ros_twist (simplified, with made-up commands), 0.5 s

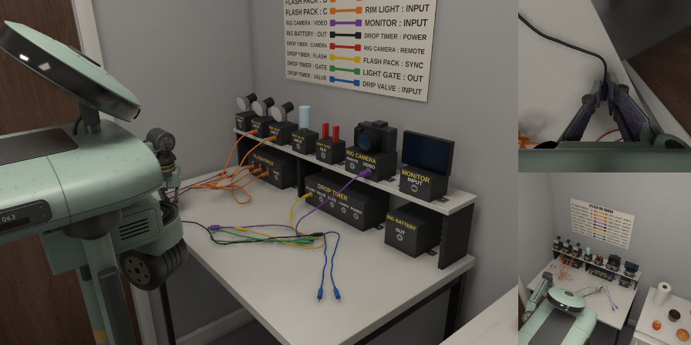R 425 407 20, 3 7 -100, -86 51 1, 9. Base. Camera 4 -787 630, 50 78 -37, 83 -56 -6

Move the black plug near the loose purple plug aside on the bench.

twist: {linear: {x: 0.016, y: -0.017, z: -0.001}, angular: {x: 0.00, y: 0.00, z: -0.03}}
gripper: {position: 0.022}
cmd_vel: {linear: {x: 0.000, y: 0.000}, angular: {z: 0.000}}
